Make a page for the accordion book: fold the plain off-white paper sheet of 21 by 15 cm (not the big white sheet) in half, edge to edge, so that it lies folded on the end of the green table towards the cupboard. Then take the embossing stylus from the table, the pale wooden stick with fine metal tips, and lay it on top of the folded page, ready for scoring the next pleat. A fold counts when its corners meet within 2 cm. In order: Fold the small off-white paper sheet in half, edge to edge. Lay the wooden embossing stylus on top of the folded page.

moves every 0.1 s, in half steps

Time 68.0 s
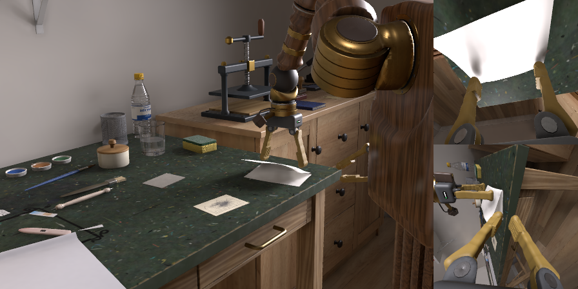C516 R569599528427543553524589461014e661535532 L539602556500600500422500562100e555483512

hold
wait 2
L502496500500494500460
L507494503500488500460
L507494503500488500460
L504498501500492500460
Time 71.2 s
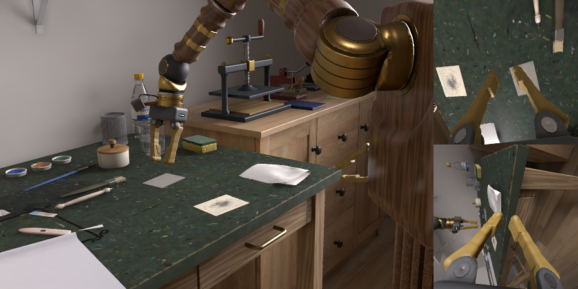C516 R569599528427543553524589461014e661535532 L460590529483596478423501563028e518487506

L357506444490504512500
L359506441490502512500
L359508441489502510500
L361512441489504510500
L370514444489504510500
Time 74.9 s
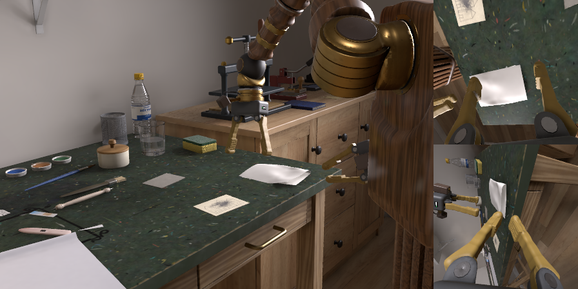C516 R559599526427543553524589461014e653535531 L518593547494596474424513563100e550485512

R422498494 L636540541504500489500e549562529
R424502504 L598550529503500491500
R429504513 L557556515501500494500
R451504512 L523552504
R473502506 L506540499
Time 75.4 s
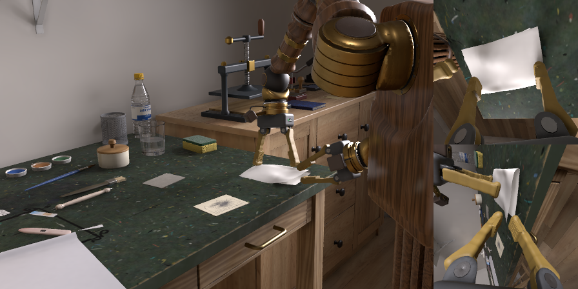C516 R546599528427543553524589461014e642536528 L534603552498597474424516563100e557492516

hold
hold
L499502496
hold
hold
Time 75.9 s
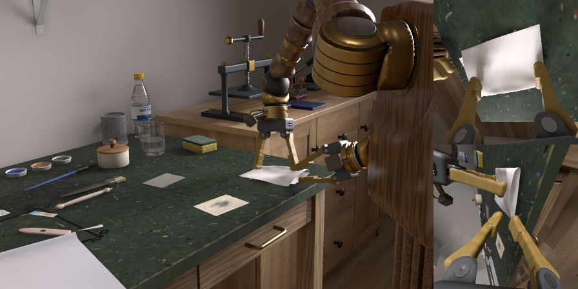C516 R545599528427543553524589461014e641536527 L534605552498597475424515563100e557494516

hold
R509500519 L499494496493500491500
R516502536e536502512 L500488498485500482500
R511504545e532502511 L498484498479500473500
R500508538 L498482498477500471500
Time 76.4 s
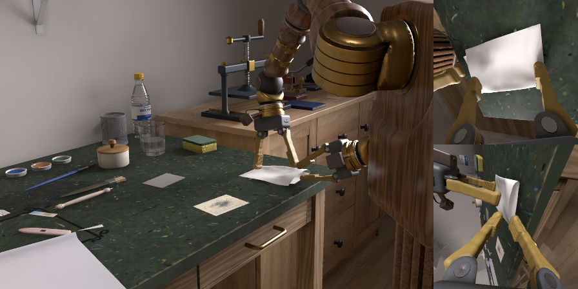C516 R547600534427543553524589461014e644536528 L533603552507594468426526562100e553495517

R490510524 L497486496482500478500
R486512516
R485508510
R485504506
R482500503
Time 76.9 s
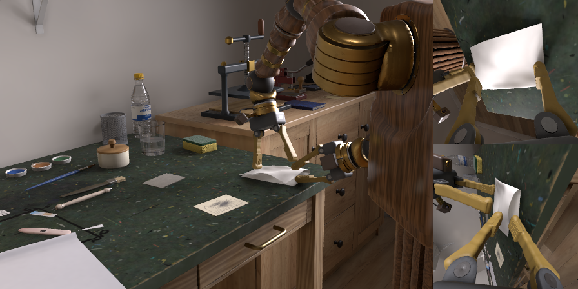C516 R544602537427543553524589461014e643537528 L533602552513592462428535560100e547498518

R480498499
R477496494
R473494486
R475496482
R478500479 L501502496502500502500
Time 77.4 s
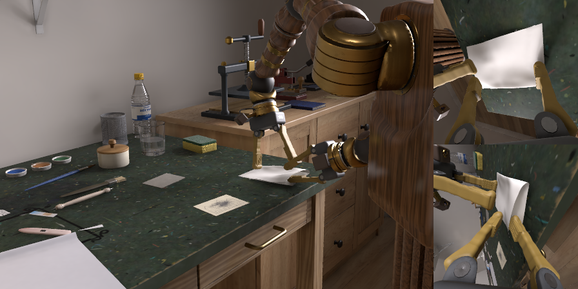C516 R539602536427543553524589461014e639537526 L533602552513592462428535560100e547498518

R485506484 L503508495510500511500
R492510489 L505514493517500520500
L503512493515500520500
R499506496 L503508495
hold
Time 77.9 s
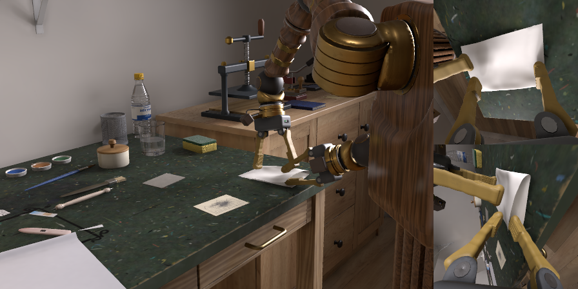C516 R538603535427542553524589462013e637538525 L534604552504595470425523562100e553495517

L499502496502500502500
hold
hold
hold
L502508498508500511500
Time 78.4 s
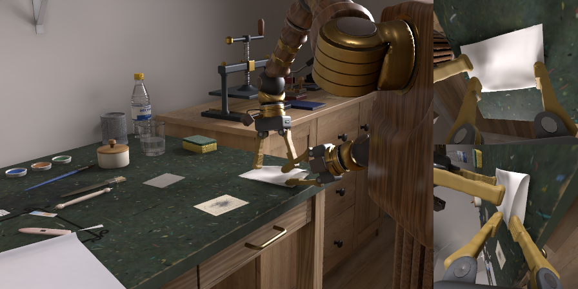C516 R538603534427542553524589462013e637538525 L533604552503596471425522563100e553495517

L502514498518500522500
L500518498522500527500
L500518498522498527500e539516502
L500512500517496520500e519518505
Re511514502 L502508500510494511500e501520508
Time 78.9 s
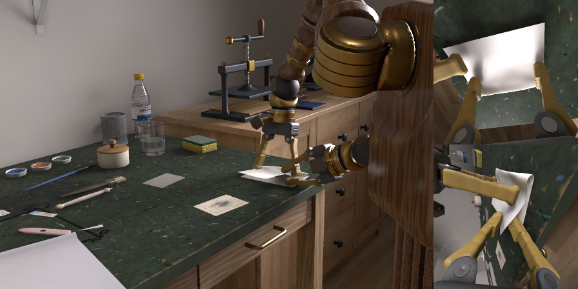C516 R538603535427542553524589462013e637538525 L534607552488598483423501563100e562492515

L504504501505488503500e490526512
L506502501500484500500
L509502503500482500500
L509502503500482500500
L506500501500486500500
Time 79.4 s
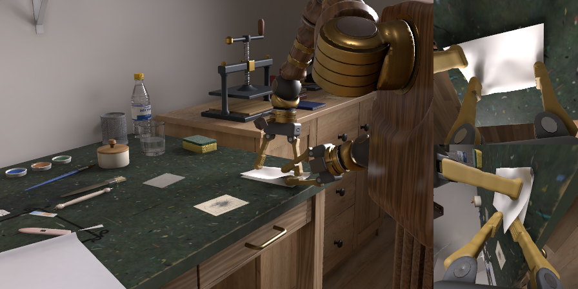C516 R538603535427542553524589462013e637539525 L535607553489598483417500555100e561492515

hold
hold
L502502498
hold
hold
R499504496498500500487
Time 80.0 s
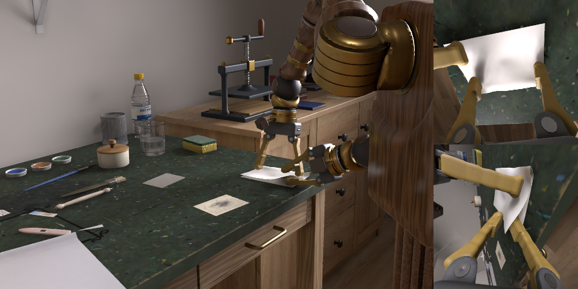C516 R538603535427542553524589462013e637539525 L535607553489598482415500553100e561493516

hold
hold
hold
hold
hold
R502502498
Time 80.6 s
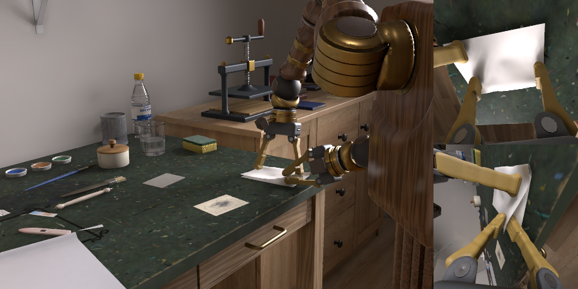C516 R538603534427543553524589461001e637539525 L535607553489598482415500553100e562493516

R501508496
R501512496
R501508496
R501506496
hold
hold
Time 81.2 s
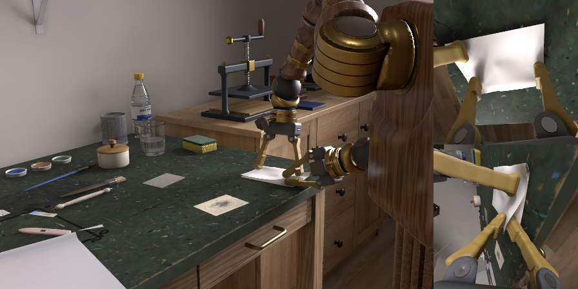C516 R538604534426542553523589462001e637540525 L535607553489598482415500553100e561493516

hold
hold
hold
hold
hold
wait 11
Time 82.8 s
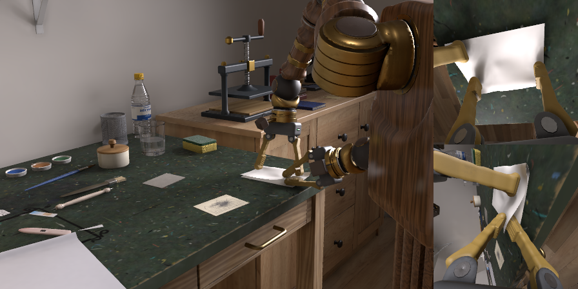C516 R538604534427542553523589462001e637540525 L535607553489598482415500553100e561493516

hold
hold
hold
hold
hold
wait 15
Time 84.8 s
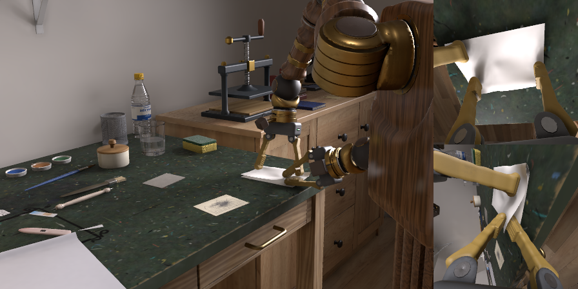C516 R538604534426542553523589462001e637540525 L535607553489598482415500553100e561493516

L502494500514500498500
L503488504525502494500
L508486511533504489500
L511488517532506487500
L515496520522508486500
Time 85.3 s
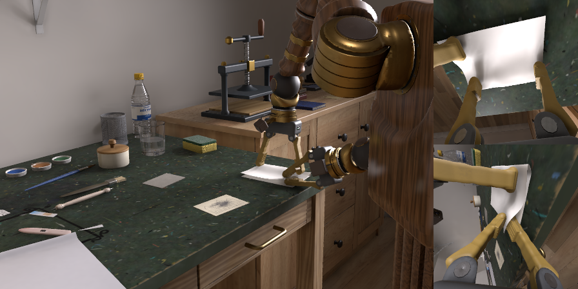C516 R538604534426542553523589462001e637540525 L537605555495600499416496555100e557487513

L515502520510508488500
L512510514503506491500
L509514509499504494500
L505518503497502496500
L502518500
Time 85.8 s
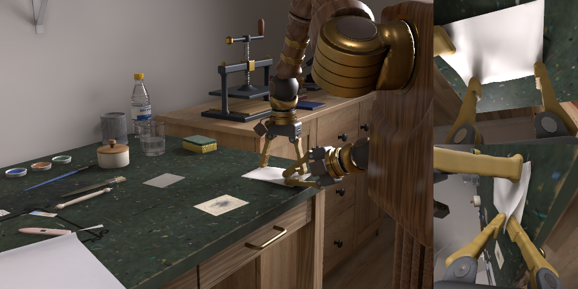C516 R538604534427542553523589462001e637540525 L539607558500600500418500558100e552488514

hold
hold
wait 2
R502494498498500498511
R503482495
R513478490 L502510500
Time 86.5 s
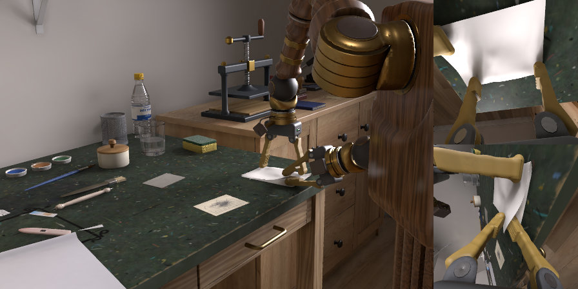C516 R538603534427542553524589462011e637539525 L539607558500600500418500558100e552488514

R525482478
R543484467e535498515 L502506498
R562486456 L501504496
R581488449 L501494496
R597488448 L501480496
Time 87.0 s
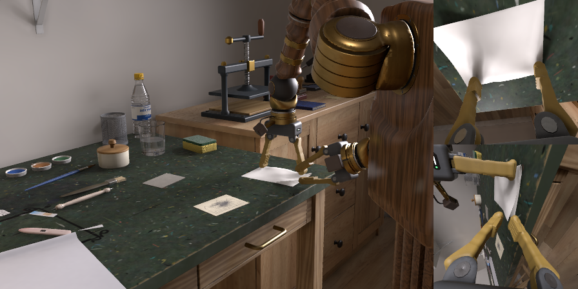C516 R547600528427543553524589461012e643537528 L539607558500600500418500558100e552488514

R606488453e572494523 L499460496
R601488462e576498520 L499446496
R573490476e559496515 L499454496
R541496487
R515498494 L499490496
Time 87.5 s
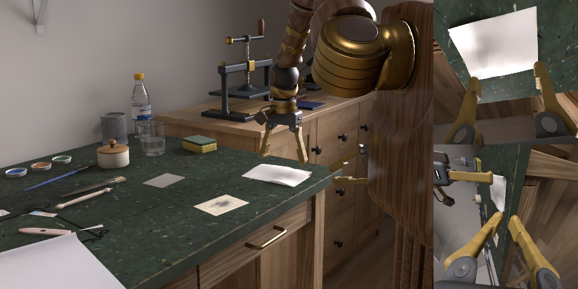C516 R564598521427543553524589461012e653536531 L539600558500600500418500558100e553482511

hold
hold
hold
L471464486498500500460
L441432475496502503460
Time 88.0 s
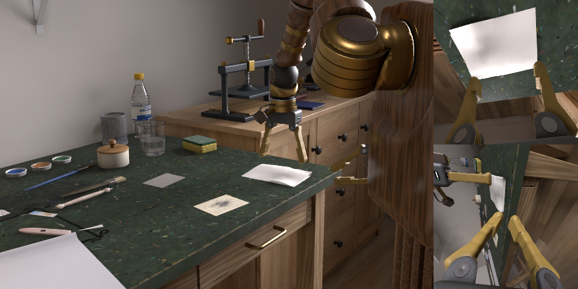C516 R565598521427543553524589461012e654536531 L538599558500600500418500558098e553482511

L409418462495502505460
L389428453491502507460
L374454447489502508465
L366476444487502510500
L361492441487502510500
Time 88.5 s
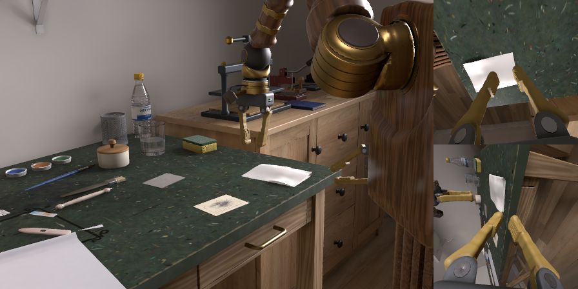C516 R565598521427543553524589461012e654536531 L517587550495600494419500559029e543473505

L359500441487504510500e438540518
L357504444487504510500
L357504444487504510500
L359506441487504510500
L359506441487502510500
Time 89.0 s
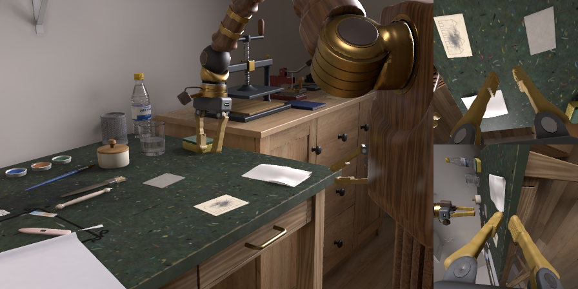C516 R565598521427543553524589461012e654536531 L488587540489598486421500561029e530477504

L359508441489502510500
L359508441489502510500
L359508441490504512500
L359510441488504512500
L359510443487504510500
